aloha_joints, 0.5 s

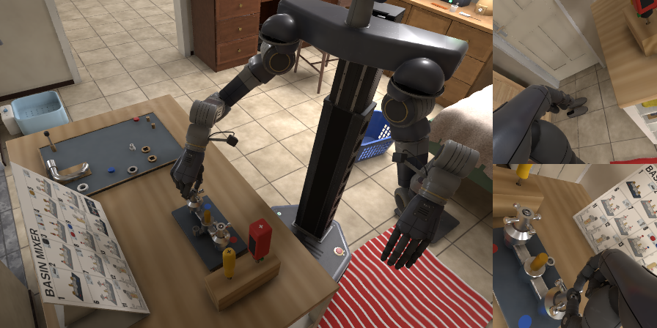R joints 48 45 -64 105 35 -83 16, 517 -177 950, 0 0 -100, 96 26 0, 5, tips 18 31 106, 18 59 107, 7 44 68, -10 41 61, -22 40 55. L joints 75 30 -32 130 45 -115 -8, 346 351 1016, 0 0 -100, -100 0 0, 96, tips 15 12 123, 21 -106 124, 4 -106 125, -13 -107 122, -28 -104 102. Torso joints 600. Base. Camera 937 320 1693, -58 -43 -70, -62 78 4
[1.313, 0.522, -0.567, 2.273, 0.778, -2.009, -0.136, 1.00, 0.015, 0.012, 0.123, 0.021, -0.106, 0.124, 0.004, -0.106, 0.125, -0.013, -0.107, 0.122, -0.028, -0.104, 0.102, 0.842, 0.781, -1.109, 1.825, 0.614, -1.451, 0.278, 0.05, 0.018, 0.031, 0.106, 0.018, 0.059, 0.107, 0.007, 0.044, 0.068, -0.010, 0.041, 0.061, -0.022, 0.040, 0.055, 0.600, 0.000, 0.000, 0.000]

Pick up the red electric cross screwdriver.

[1.313, 0.522, -0.567, 2.273, 0.778, -2.009, -0.136, 1.00, 0.015, 0.012, 0.123, 0.021, -0.106, 0.124, 0.004, -0.106, 0.125, -0.013, -0.107, 0.122, -0.028, -0.104, 0.102, 0.815, 0.828, -1.067, 1.840, 0.650, -1.502, 0.299, 0.05, 0.018, 0.032, 0.106, 0.018, 0.061, 0.108, 0.007, 0.043, 0.073, -0.010, 0.041, 0.063, -0.021, 0.038, 0.058, 0.599, 0.000, 0.000, 0.000]
